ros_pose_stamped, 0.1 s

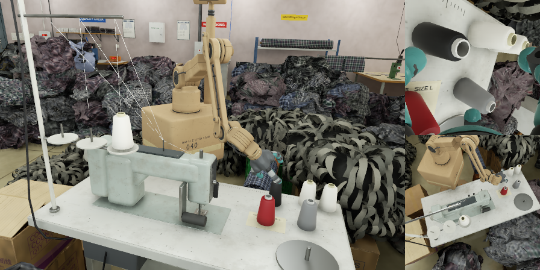R 625 32 931, 23 67 -71, 80 28 53, 98, tips 0 -60 119, 51 30 119, -51 29 120. Camera 1302 -861 1458, -75 58 -33, 60 80 3
pose: {position: {x: 0.6252, y: 0.0323, z: 0.9308}, orientation: {x: -0.466, y: -0.798, z: -0.375, w: 0.075}}
gripper: {position: 0.0978}
thumb: {thumb_x: 0.0000, thumb_y: -0.0596, thumb_z: 0.1191}
index: {index_x: 0.0514, index_y: 0.0297, index_z: 0.1192}
middle: {middle_x: -0.0511, middle_y: 0.0295, middle_z: 0.1195}

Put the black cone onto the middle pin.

pose: {position: {x: 0.6119, y: 0.0420, z: 0.9255}, orientation: {x: -0.443, y: -0.811, z: -0.373, w: 0.088}}
gripper: {position: 0.0982}
thumb: {thumb_x: 0.0000, thumb_y: -0.0589, thumb_z: 0.1191}
index: {index_x: 0.0518, index_y: 0.0296, index_z: 0.1192}
middle: {middle_x: -0.0512, middle_y: 0.0298, middle_z: 0.1195}
